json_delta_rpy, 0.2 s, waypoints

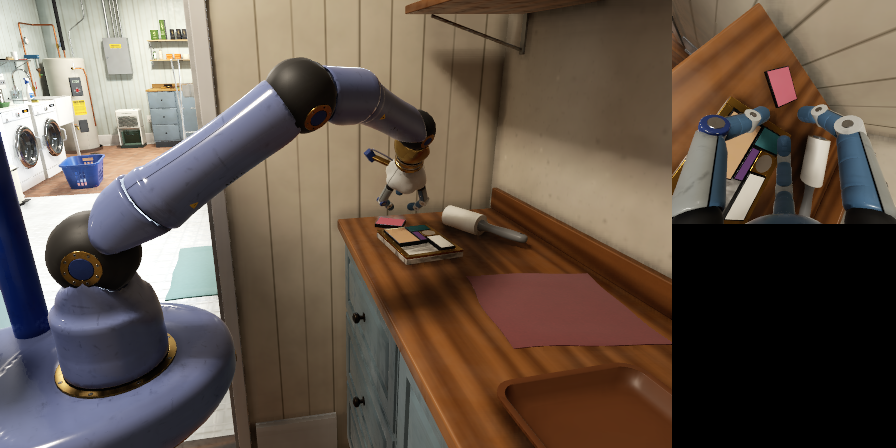R 693 223 91, 29 59 -75, 95 -6 31, 37, tips 0 -27 146, 23 13 147, -23 13 146. Base. Camera 102 -636 409, 41 84 -34, 90 -44 -2

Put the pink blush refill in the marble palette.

{"arm": {"position": {"x": -0.2, "y": 41.4, "z": -2.6}, "rotation": {"roll": -2.2, "pitch": 0.5, "yaw": -10.0}, "grip": 0.32, "thumb": {"thumb_x": 0.0, "thumb_y": -2.0, "thumb_z": 0.0}, "index": {"index_x": 2.0, "index_y": 2.0, "index_z": 0.0}, "middle": {"middle_x": -3.0, "middle_y": 1.0, "middle_z": 0.0}}, "base": {"forward": 0.0, "left": -0.2, "turn_left": 0.0}}
